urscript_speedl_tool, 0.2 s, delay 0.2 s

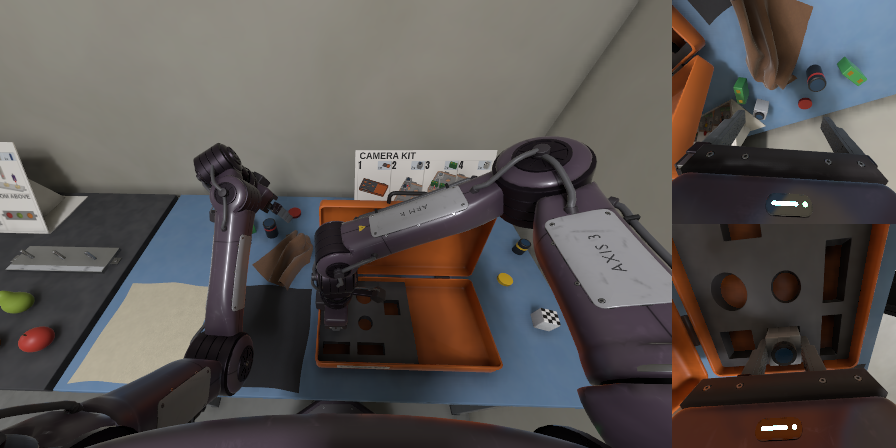R 1 612 227, 0 100 0, -2 0 -100, 43. L -175 467 463, 24 91 35, -81 0 58, 110. Base. Head 0 49. Camera 662, 0 75 66, 100 0 0

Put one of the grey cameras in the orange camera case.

speedl(in_tool([0.000, -0.001, -0.010, 0.00, 0.00, 0.00]), a=5) # right
rq_move(129) # right
speedl(in_tool([0.000, 0.000, 0.000, 0.00, 0.00, 0.00]), a=5) # left
rq_move(0) # left
set_base([0.000, 0.000, 0.00])
set_head([0.00, 0.00])
